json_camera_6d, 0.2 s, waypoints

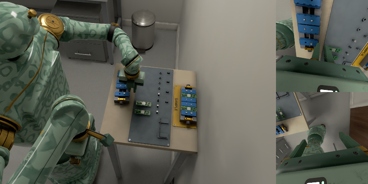R -155 166 666, -1 55 83, -13 83 -55, 110. L -28 -13 1063, -2 55 84, 98 15 -8, 15. Base. Camera 1804, 1 -55 -83
{"right": {"position": [-0.155, 0.166, 0.666], "rotation": [0.991, 0.116, -0.065, -0.133, 0.826, -0.547], "gripper": 0.110}, "left": {"position": [-0.028, -0.013, 1.063], "rotation": [0.175, -0.822, 0.542, 0.984, 0.155, -0.084], "gripper": 0.015}, "base": [0.000, 0.000, 0.000]}

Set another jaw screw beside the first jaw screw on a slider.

{"right": {"position": [-0.155, 0.166, 0.666], "rotation": [0.991, 0.116, -0.065, -0.133, 0.826, -0.547], "gripper": 0.110}, "left": {"position": [0.005, -0.015, 1.064], "rotation": [-0.157, -0.825, 0.543, 0.988, -0.127, 0.092], "gripper": 0.015}, "base": [0.000, 0.000, 0.000]}
